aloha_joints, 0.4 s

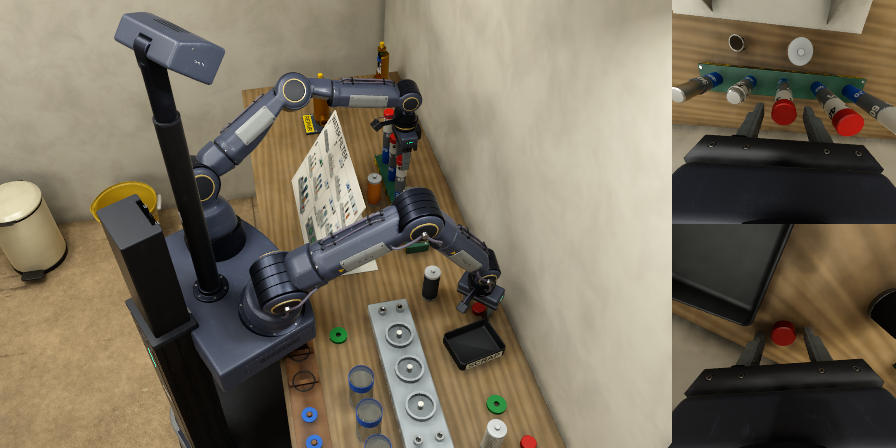R joints 15 54 -15 80 5 29 -48, 557 -376 19, 19 7 -98, -34 94 0, 56. L joints -7 68 23 42 -41 82 2, 648 68 186, 0 0 -100, 42 91 0, 56. Torso joints 573. Base. Camera -315 -980 1416, 39 56 -73, 81 -58 -2
[-0.119, 1.183, 0.410, 0.741, -0.723, 1.424, 0.042, 0.51, 0.269, 0.949, -0.263, 1.404, 0.079, 0.511, -0.836, 0.51, 0.573, 0.000, 0.000, 0.000]

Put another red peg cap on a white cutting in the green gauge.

[-0.119, 1.184, 0.410, 0.740, -0.723, 1.424, 0.041, 0.51, 0.267, 0.948, -0.264, 1.408, 0.078, 0.505, -0.835, 0.14, 0.573, 0.000, 0.000, 0.000]
